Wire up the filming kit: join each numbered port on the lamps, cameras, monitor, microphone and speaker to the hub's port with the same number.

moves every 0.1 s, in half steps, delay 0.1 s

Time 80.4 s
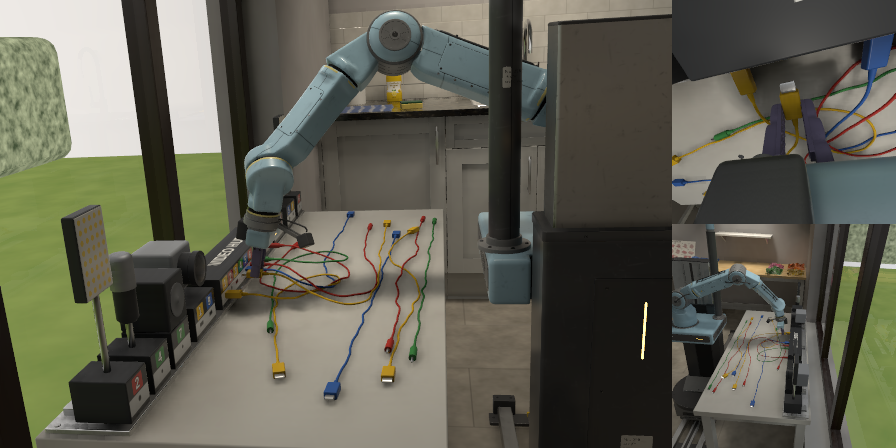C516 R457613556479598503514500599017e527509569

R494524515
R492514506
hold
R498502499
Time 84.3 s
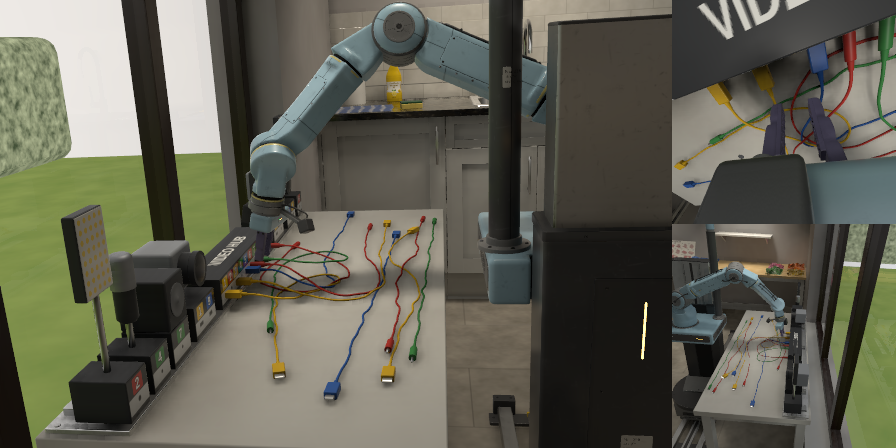C516 R462605569480598506533501594025e533499574

R579506600500550500500e533466532
R580506602500550500500e530470533
R582506603500552500500
R580504602500552500500
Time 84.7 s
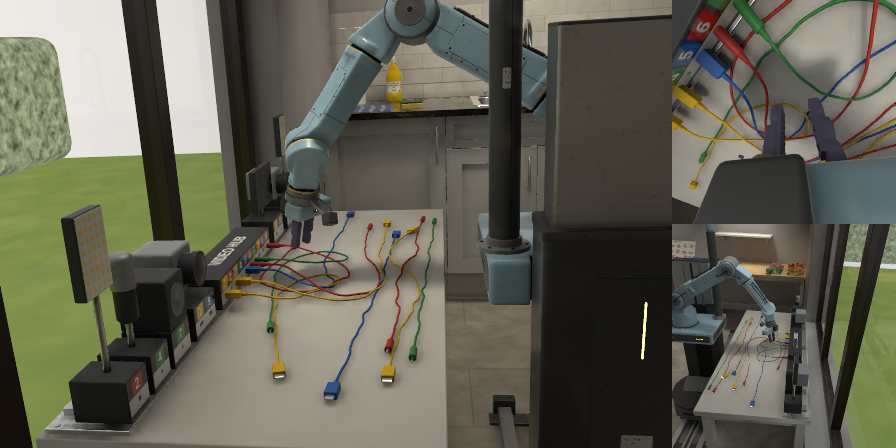C516 R482607593485598514570500571025e539492580

R581504600500550500500
R581506600498550499500
R580506602499552498500
R580504602501552498500
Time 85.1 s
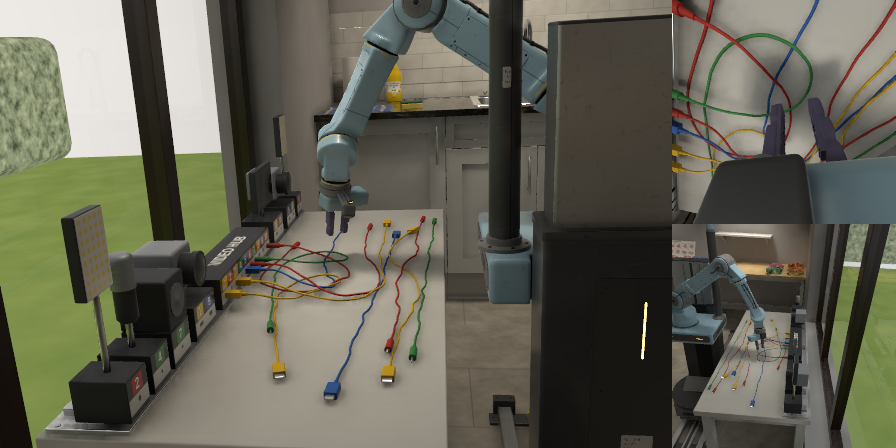C516 R497608613491598518590501543025e545490588

R579504598500550500500
R583504601500550500500
R581506600500550500500
R570508587500544500500
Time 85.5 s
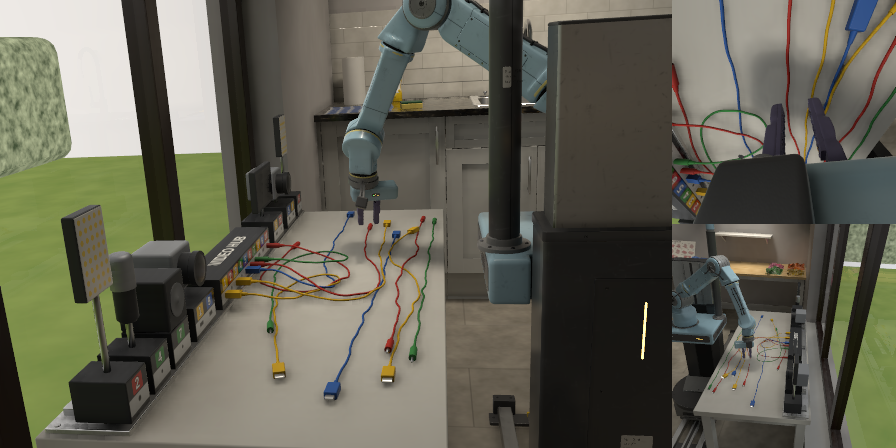C516 R517609637499598520600500501025e551490598

R557510571501536498500
R539516548501526498500
R522520525500514500500
R509520513
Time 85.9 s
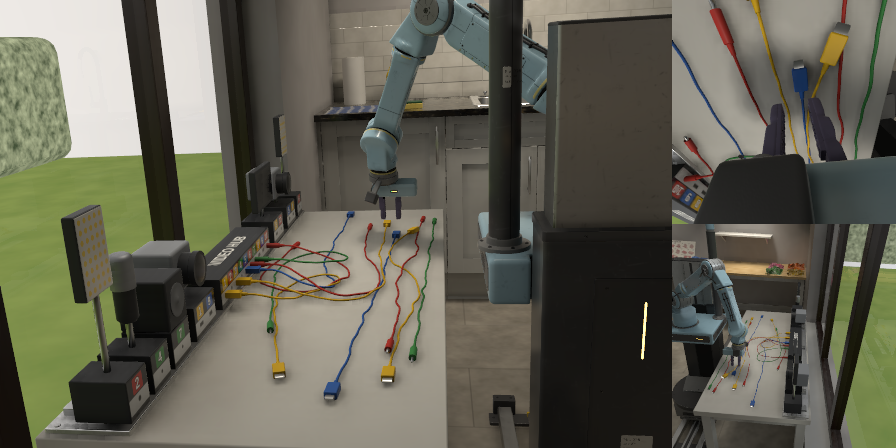C516 R527612648504598520598500481025e553493605

R503514505
R500510500
hold
hold
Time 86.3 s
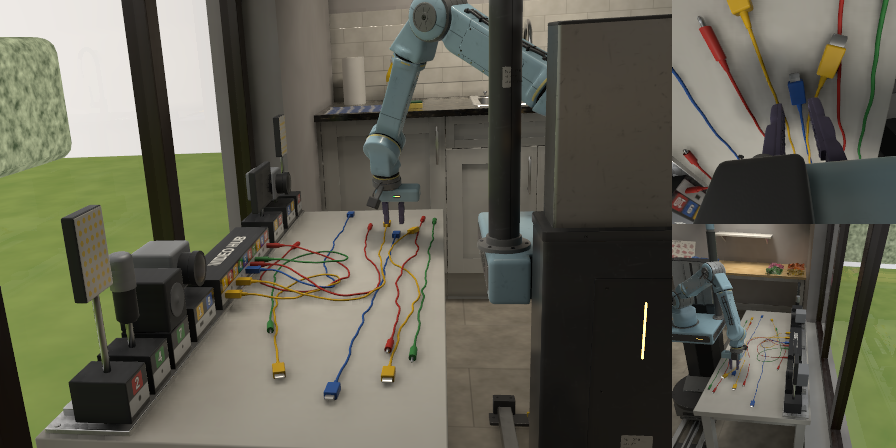C516 R527614649504598520598500480025e553495606

hold
R501508498
R502516499
R504528499
R506536500
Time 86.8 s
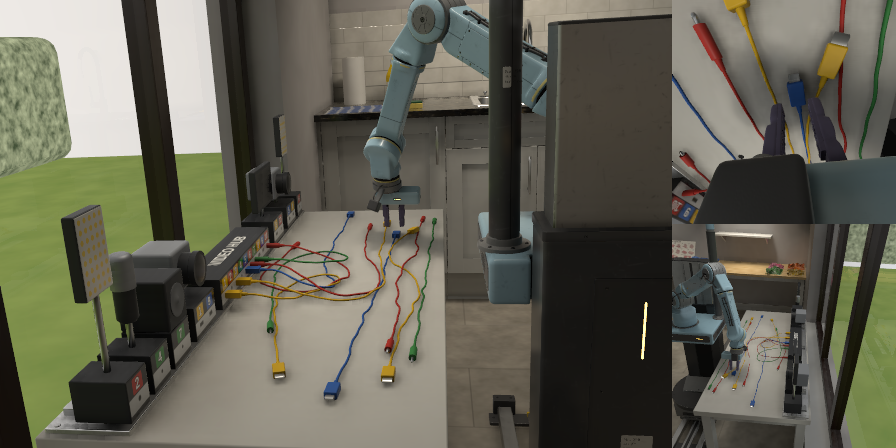C516 R527617649504598520598500480025e551497607

R504534501
R502522501
R500512500500498500500
R500510500500498500475
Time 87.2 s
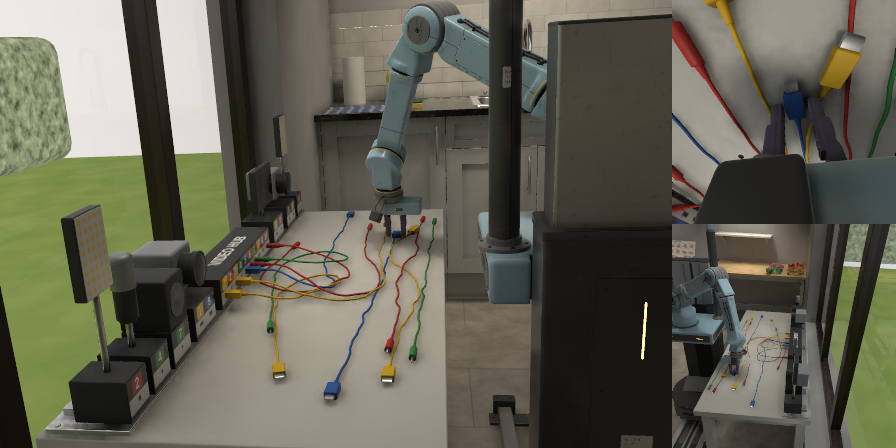C516 R528622649504598520598500481024e550500608

hold
hold
hold
hold
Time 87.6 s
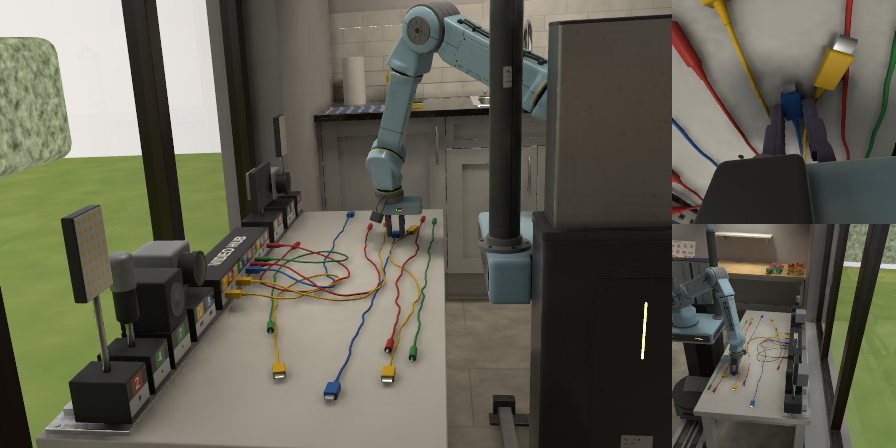C516 R529622649505598520598499481018e550501608

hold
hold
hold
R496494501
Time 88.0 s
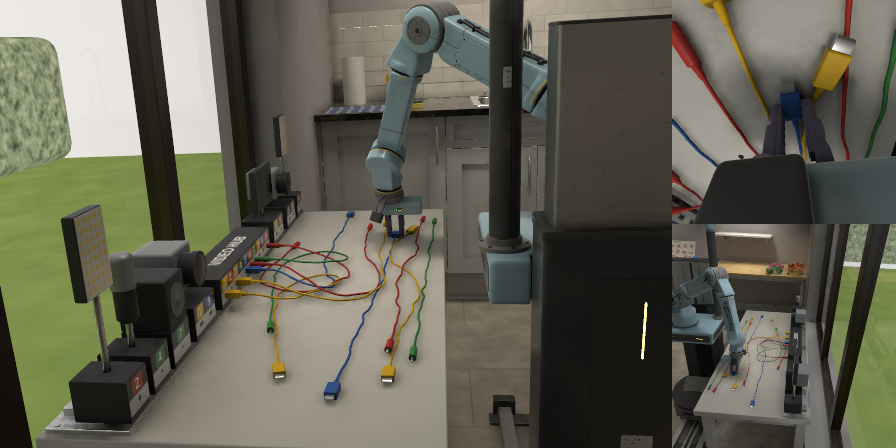C516 R529622649505598520598499481018e550501608

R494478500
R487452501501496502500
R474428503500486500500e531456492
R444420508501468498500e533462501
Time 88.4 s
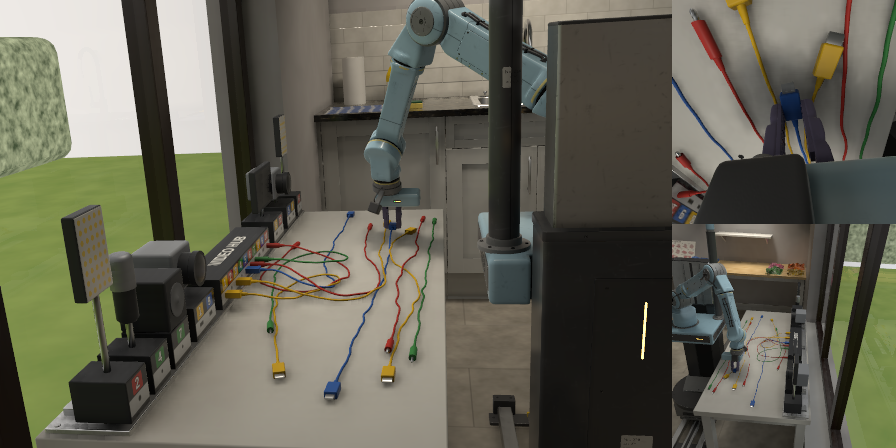C516 R524610649502598521599500490018e554494606

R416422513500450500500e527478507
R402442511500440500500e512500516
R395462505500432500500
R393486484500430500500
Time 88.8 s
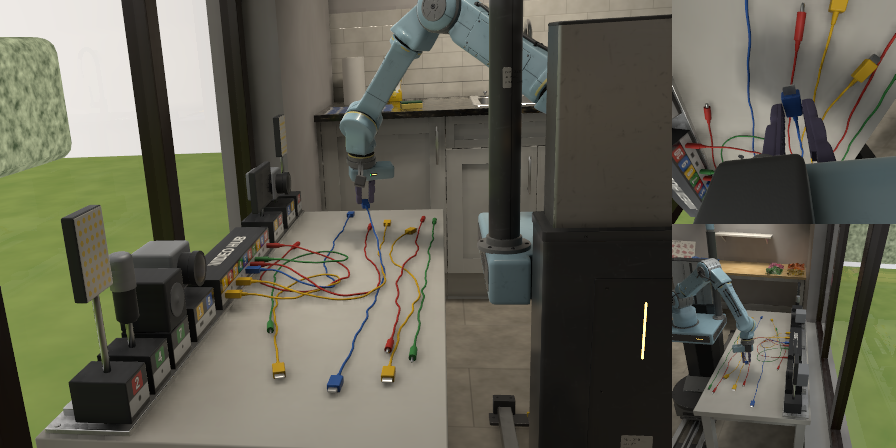C516 R502599651493598519593500537018e557493609

R389500460502430501500
R388506439502432501500
R391508427500430500500
R405512421499430502500
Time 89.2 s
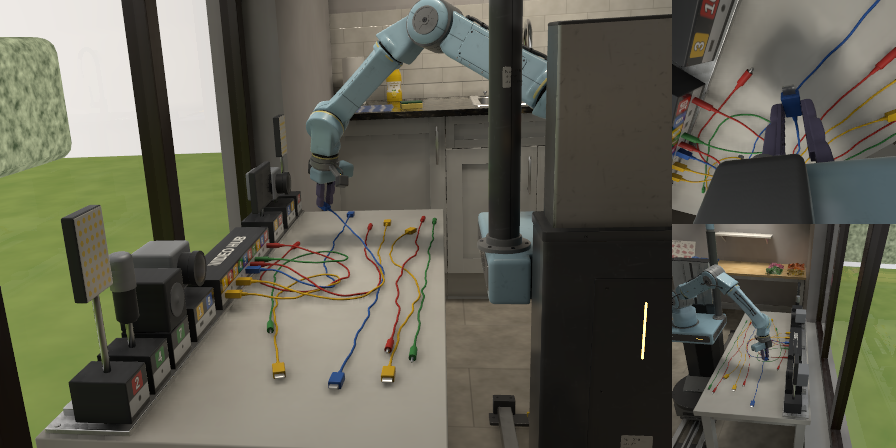C516 R477600637484598513561500579017e550502609

R425518418499430502500
R451528414500436500500
R466540410500442500500
R475542415500462500500
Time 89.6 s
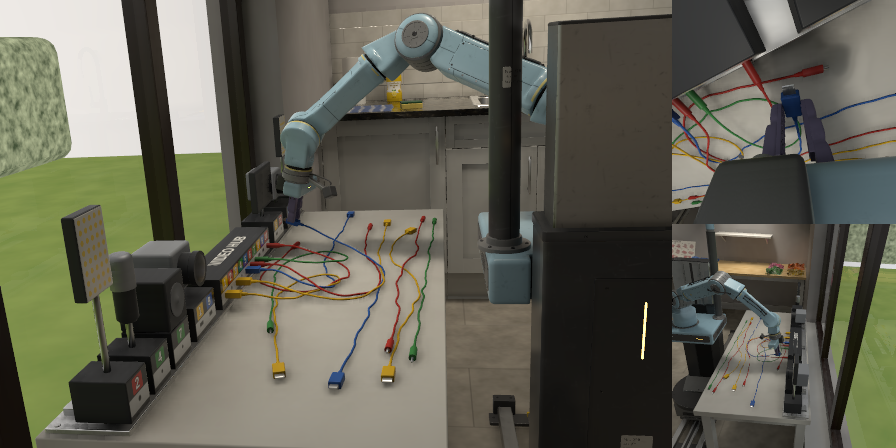C516 R468606620480598505523500597017e544509607

R478542422500480500500
R482540445500492500500
R485534471
R489524489
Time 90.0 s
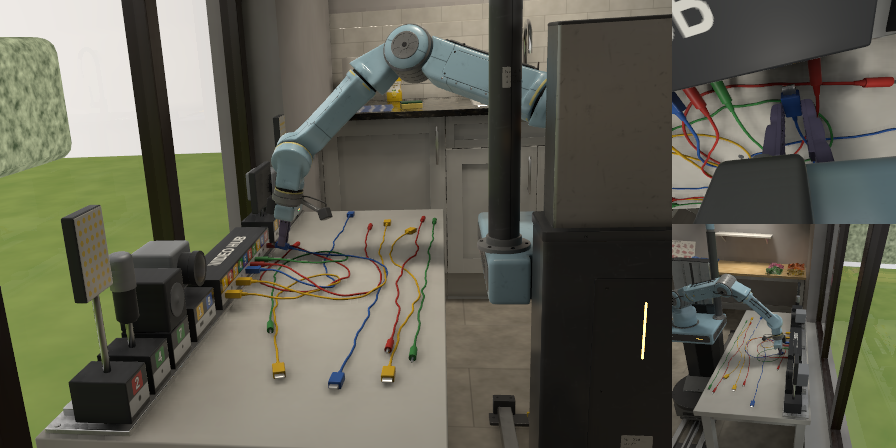C516 R463615608480598503514500599017e538514602

R490514497
R496506501
hold
hold
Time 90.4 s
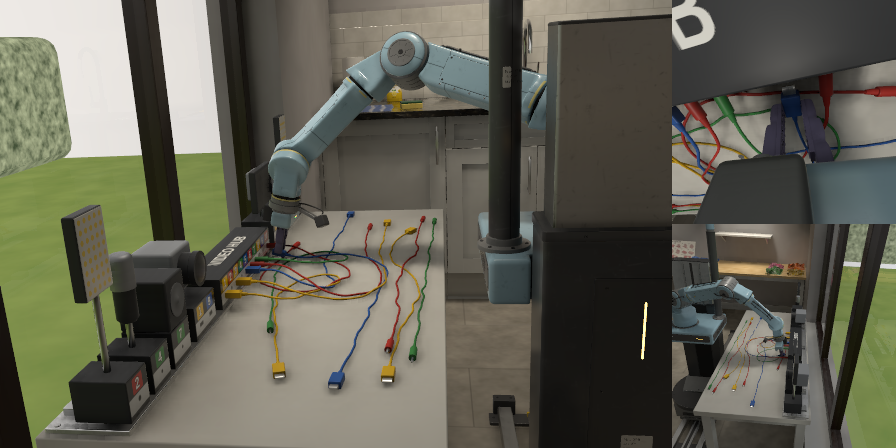C516 R462617608480598503514500599017e537516602

hold
R500498500
R502496499
R515494492500500494500
R527494483499500487500
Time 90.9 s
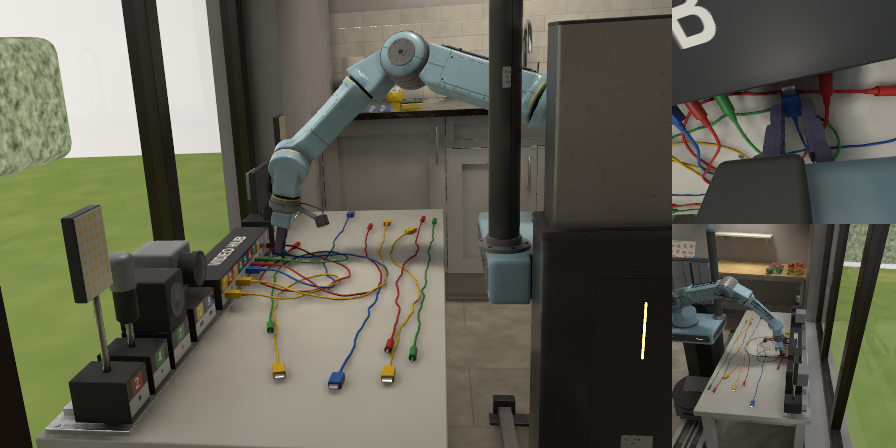C516 R463616607480598503514500599017e537515601

R540500474496498482500
R548508469496500478500
R545518473497500479500e497502495
R535522478498500483500
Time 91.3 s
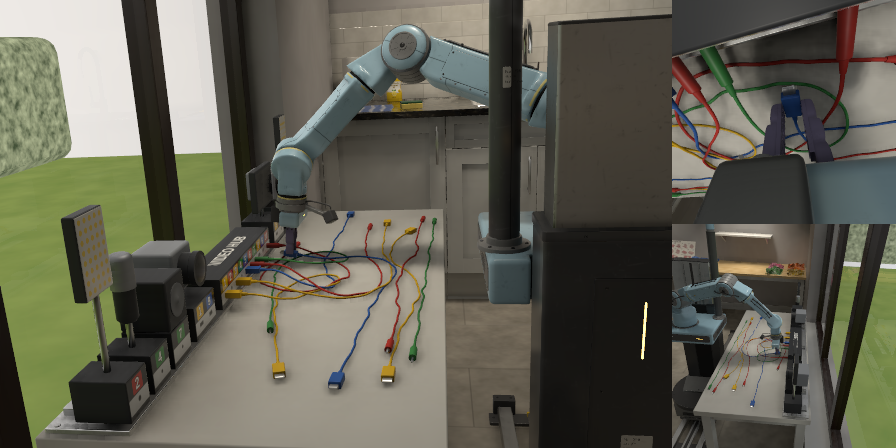C516 R472617602494600501514500599017e537513600

R520522489498500491500
R507516496
R500508500
hold
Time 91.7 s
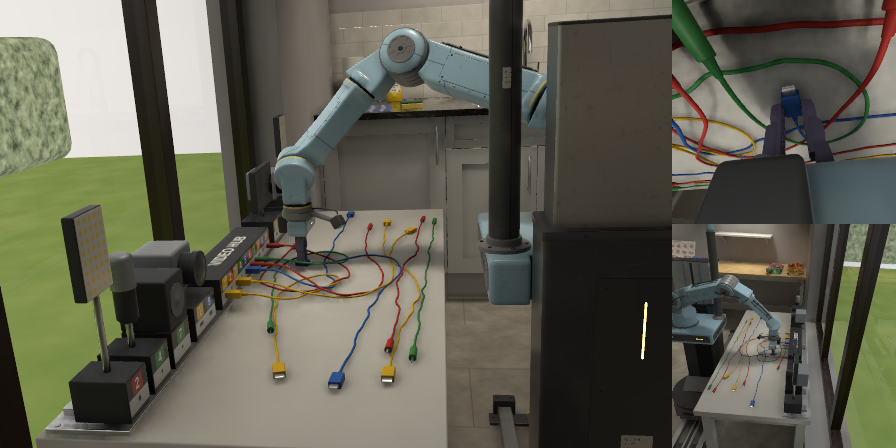C516 R475621599500600500514500599017e536515600

hold
R500504500500500500510
hold
hold
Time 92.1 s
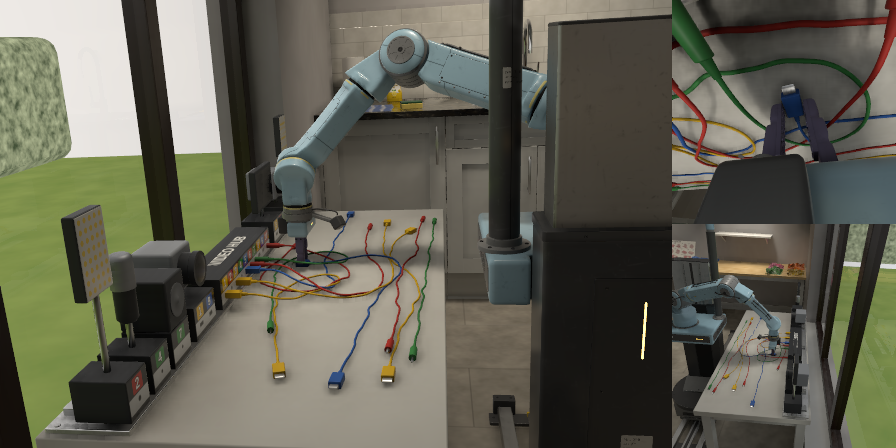C516 R475621599500600500514500599028e536515600

R498498501
hold
hold
R500494500
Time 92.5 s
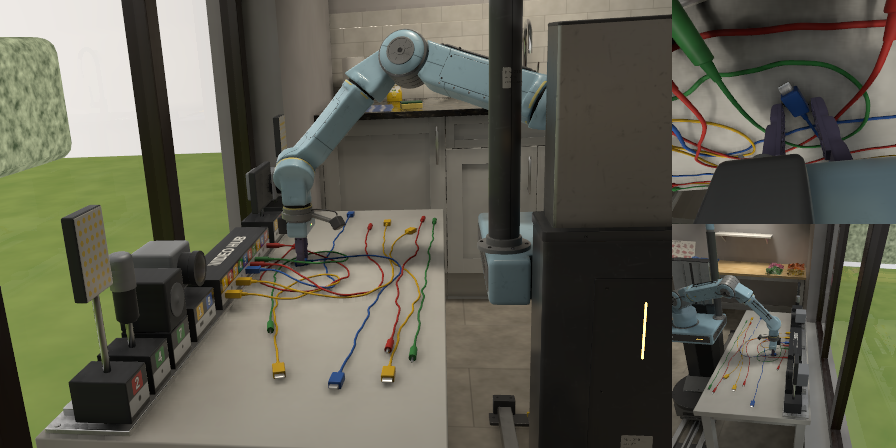C516 R475621599500600500514500599028e536515600

R500486500
R500476500
R500468500
R500468500
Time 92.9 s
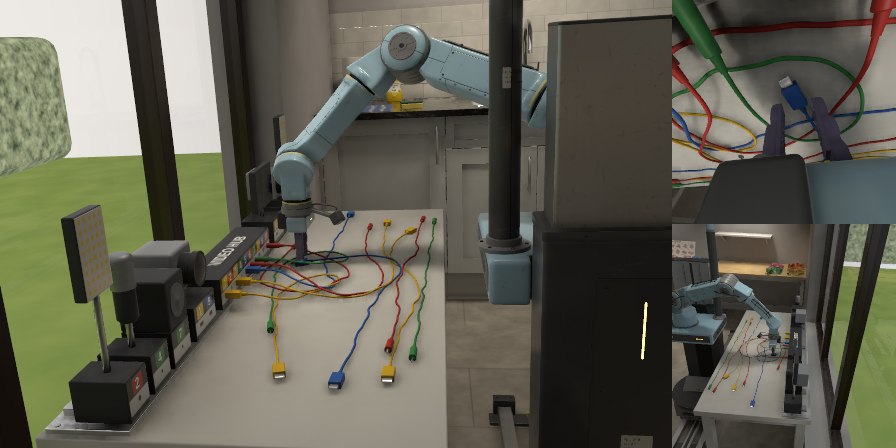C516 R475616599500600500514500599028e537512599

R501474498
R501484498
hold
hold
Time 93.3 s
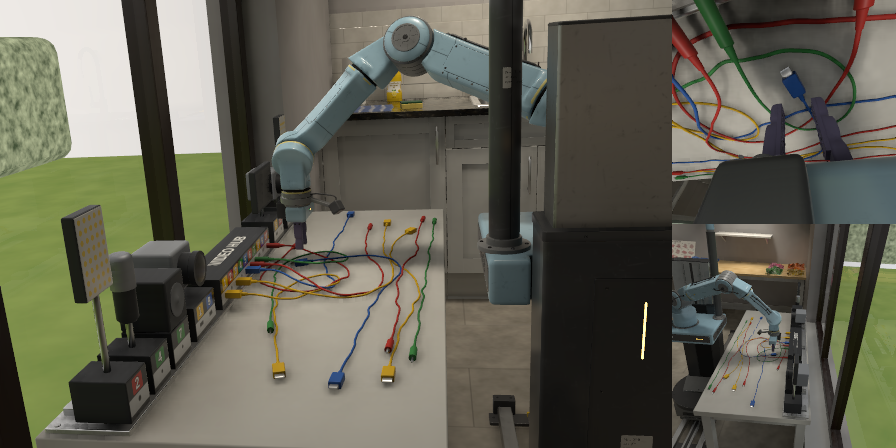C516 R475612599500600500514500599028e538509599

hold
R501502502501494502497
R501506502502486507500
R501510502501478513500
R503514503499472518500
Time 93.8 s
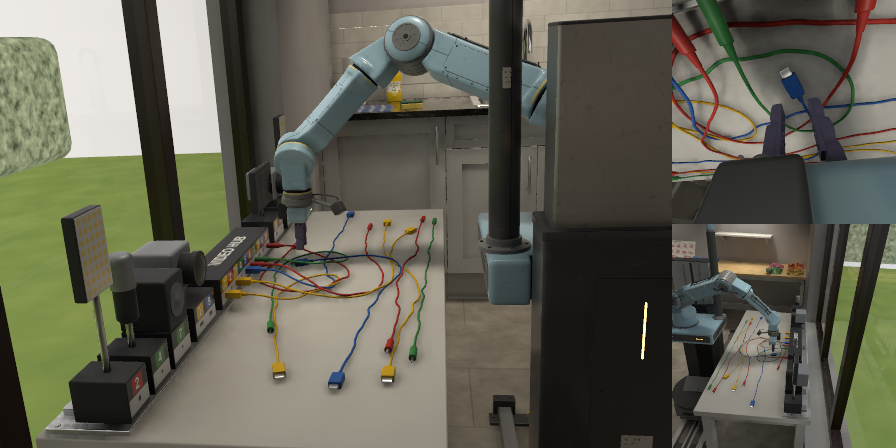C516 R475613600496600500506500600025e539509600

R503518503499468520500
R503520503499468518500
R501528502498476514500
R502532501497484510500
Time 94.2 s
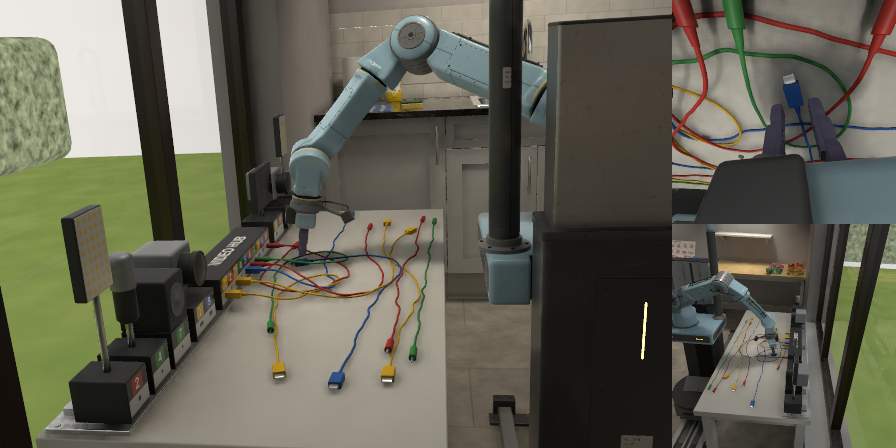C516 R476617600483598497483500599025e543510606

R502530501499492504500
R502522501
R498510499
R500504500
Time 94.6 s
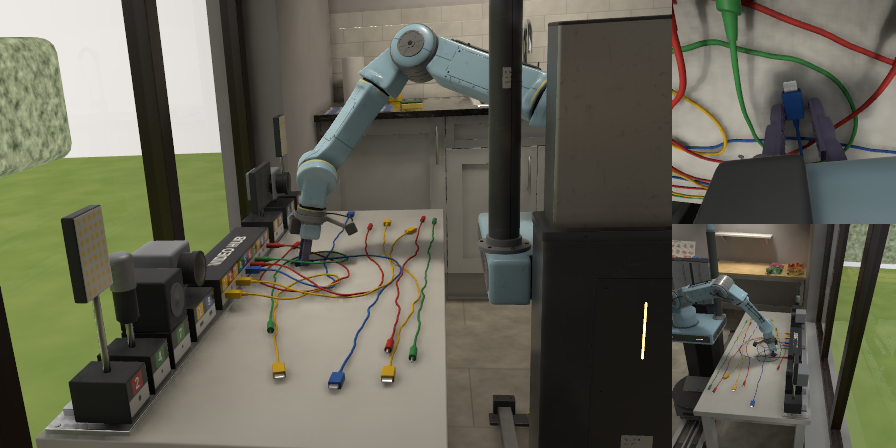C516 R476623600480598495478500598025e542513607

hold
hold
R500504500500500500475
hold
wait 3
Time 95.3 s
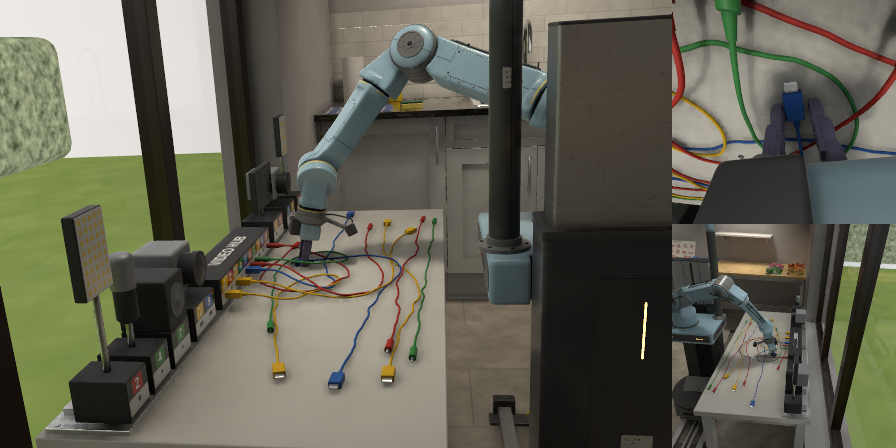C516 R476623600480598495478500598019e542513607

hold
hold
hold
hold
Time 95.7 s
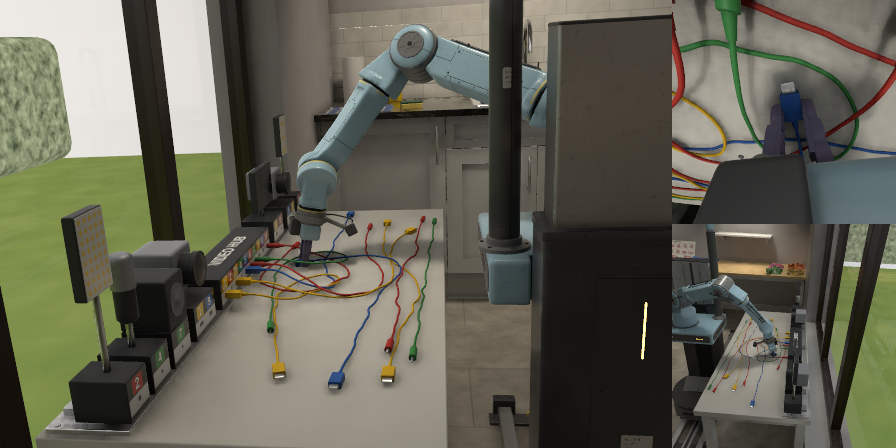C516 R476623600480598495478500598017e542513607

hold
R500488500
R498470501500502500500
R490450508499512502500
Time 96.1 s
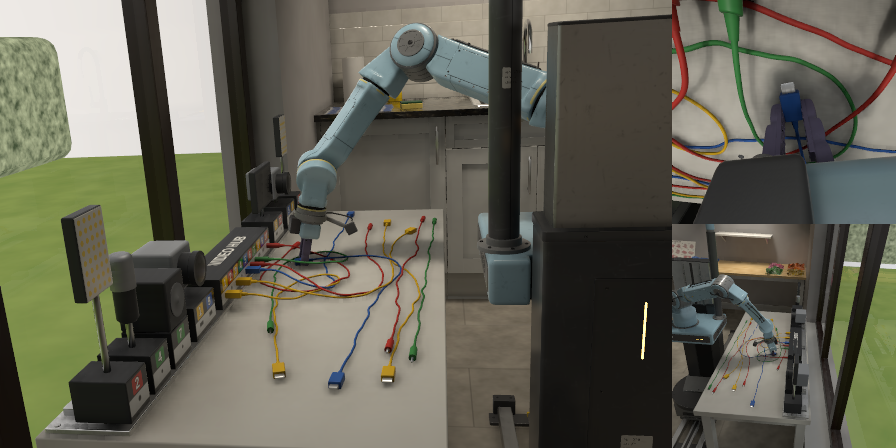C516 R476618601480598496480500598017e543511607

R480444513499522504500
R468458520499530504500
R456482525501536504500
R452510524501536504500
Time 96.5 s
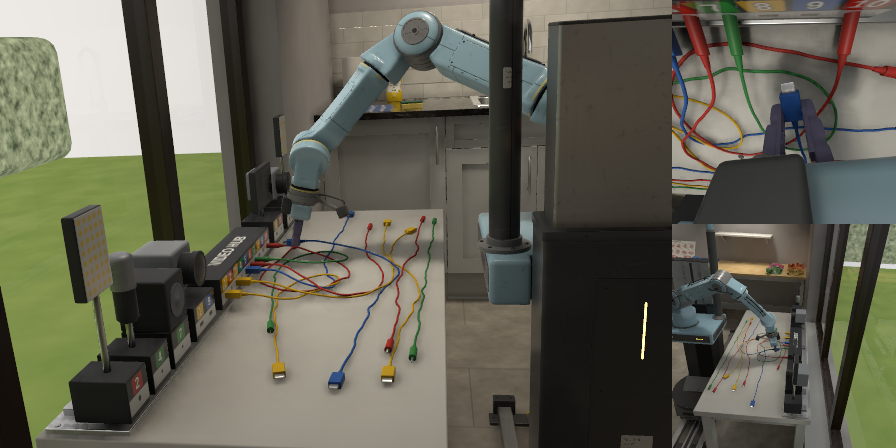C516 R468612605476597501504500600017e542508604

R457528520501528504500
R470528513501514504500
R484522504499504502500
R495510503
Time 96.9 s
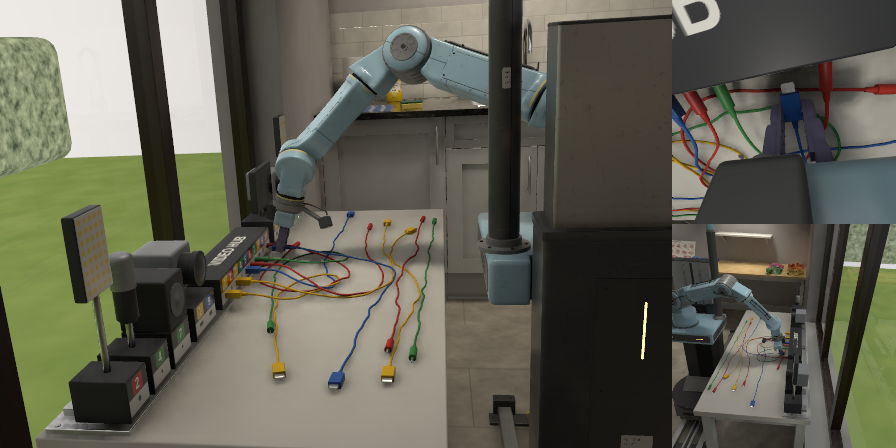C516 R463617608475597503513500599017e538514602

R498504501
hold
hold
R498500499
R496500499
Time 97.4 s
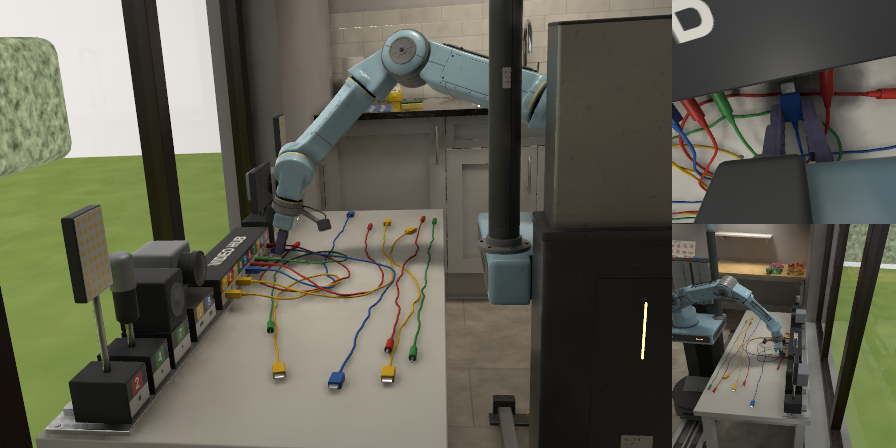C516 R462617608475597503513500599017e537515602

R494500500501500498500
R491500502
R487500501
R487500501
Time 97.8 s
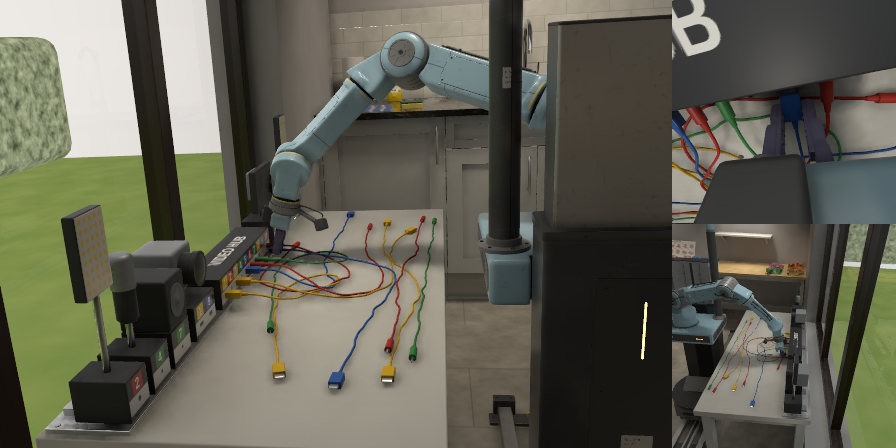C516 R460617608475597504513500599017e536517602

R485500502
R485500502
R485500502
R483502502
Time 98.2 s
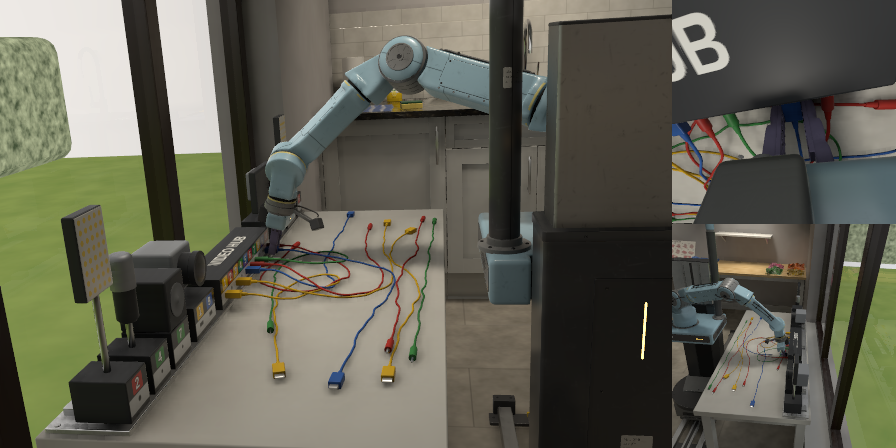C516 R458617608476597504514500599017e535519601

R481502501
hold
R489502501
R492502500
R498502499
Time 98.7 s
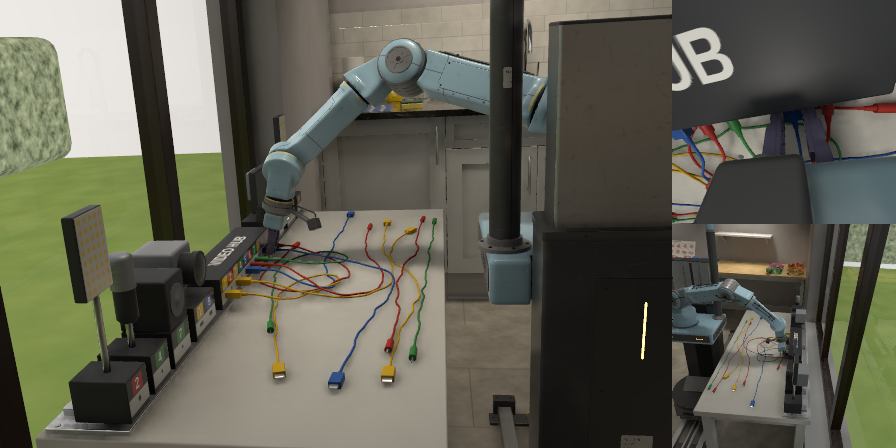C516 R457617608476597504514500599017e535519601

R502502499
hold
hold
R502500499498500499510
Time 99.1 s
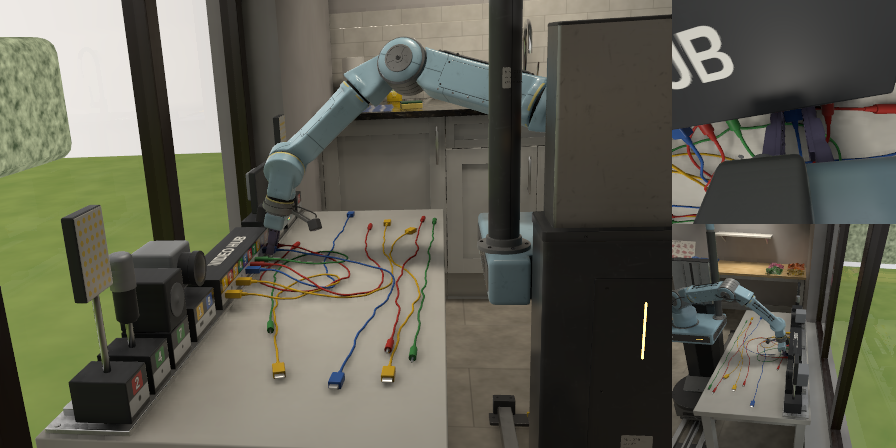C516 R457617608475597504513500599017e535519601

R502500499498500499507
hold
hold
R502498501
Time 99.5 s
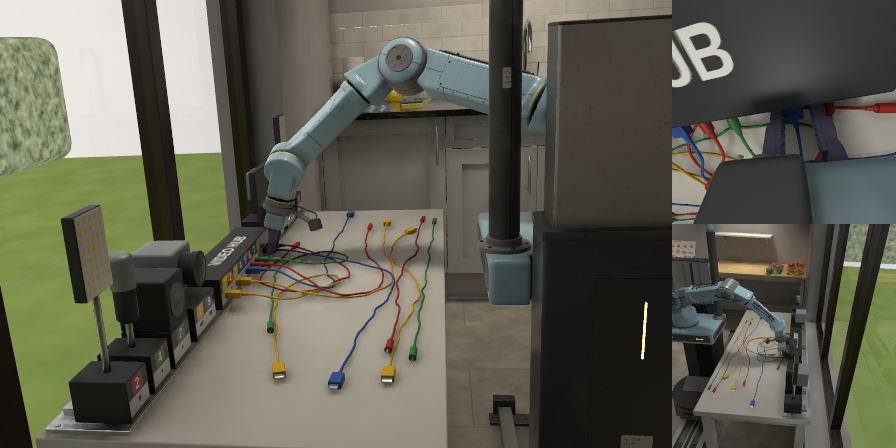C516 R458617608475597503513500599025e535519601

R506490500
R513478497
R519464499500506500500
R522456504500514500500
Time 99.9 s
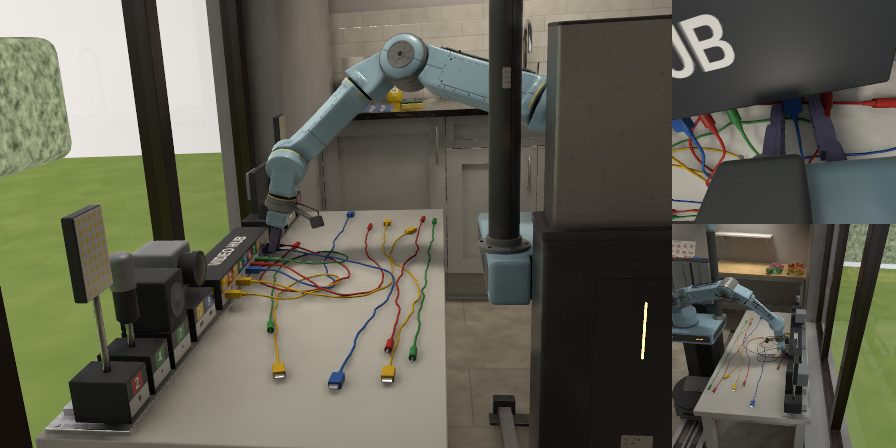C516 R460614608475597503514500599025e537514601

R523462516498530499500
R523474529494548498496e514470495
R524488535494560500500e507480496
R524498542493566502500
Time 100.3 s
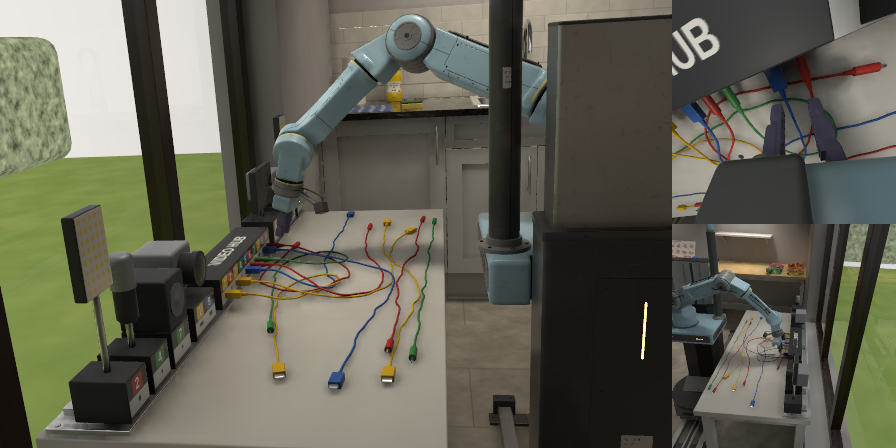C516 R465607614477597509547503588021e540506600

R516502540493566502500
R511502542495566503500
R507502543495568503500
R503502544495566505500
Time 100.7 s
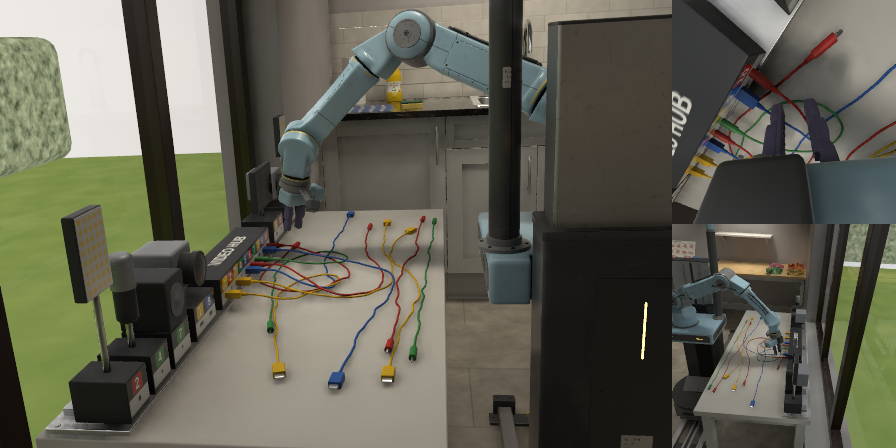C516 R468607622481597515581507559021e539506597

R500504546495568505500
R496504545497568505500
R497508541498562506500
R497512534498552506500
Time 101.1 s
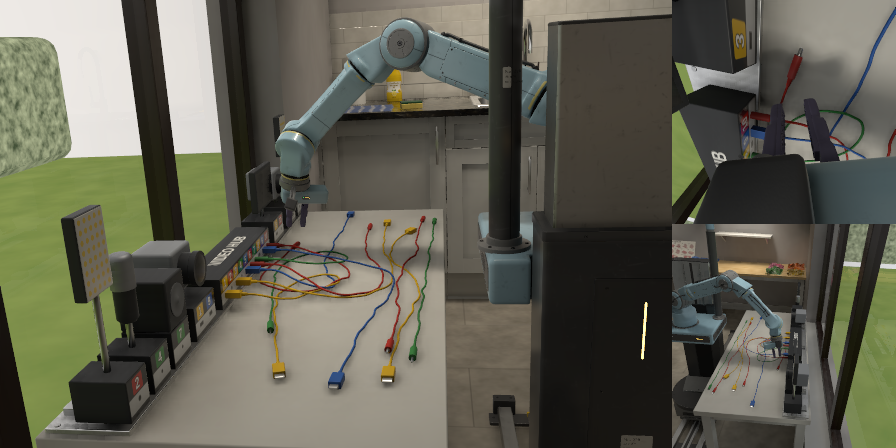C516 R468608631486597520599512511021e535510595

R497518526499536504500
R494522513499520502500
R492518506500508500500
R491512502
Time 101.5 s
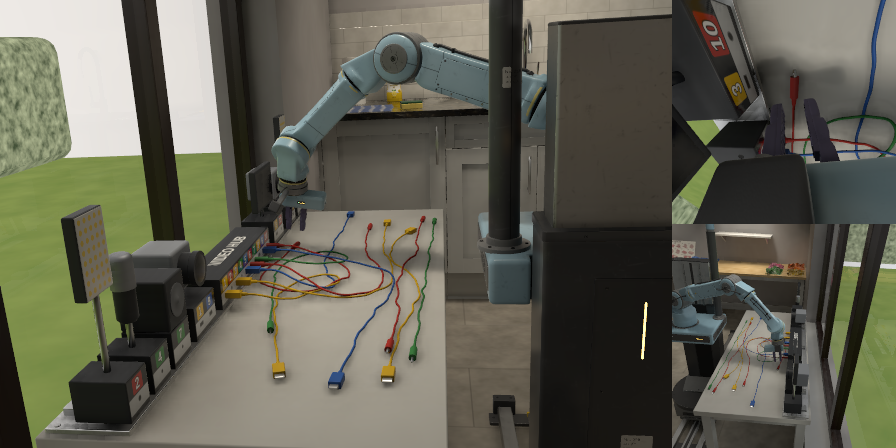C516 R467612636489597522598514487021e532516595

R493506502
hold
hold
hold
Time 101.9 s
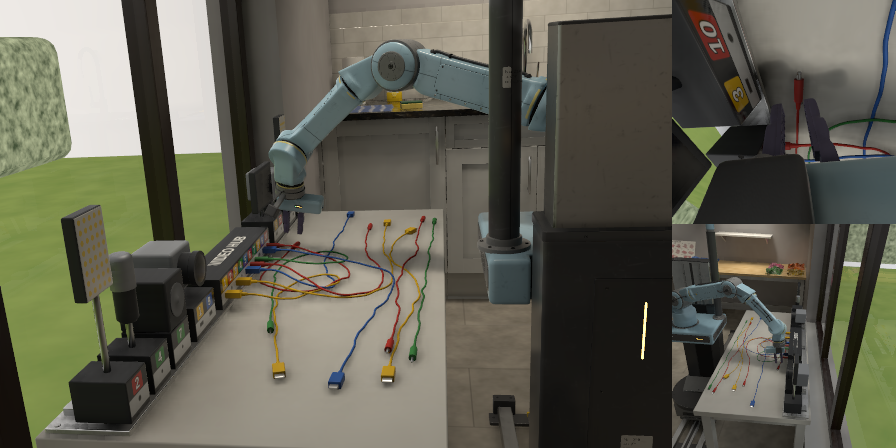C516 R466613636489597522598514487021e532518595

R502508499499500496500
R502518499500500494500
R502532499500500492500
R502540499498500491500
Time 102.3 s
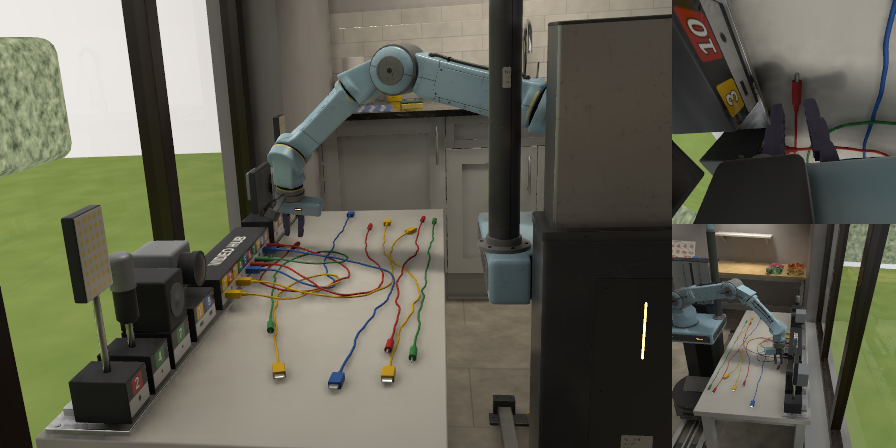C516 R467618636494597522599509487021e531521594

R500536500
R499524502501500498500
hold
R500504500
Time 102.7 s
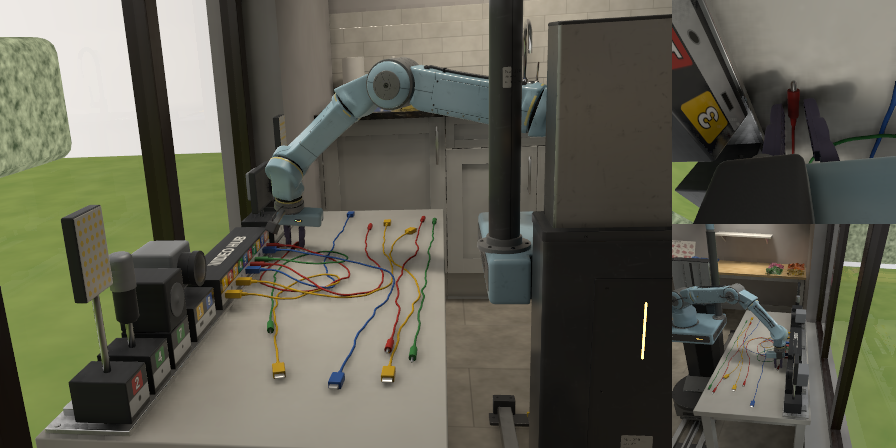C516 R467622636496598522599507487021e529527595

R500500500500500500479
hold
hold
hold
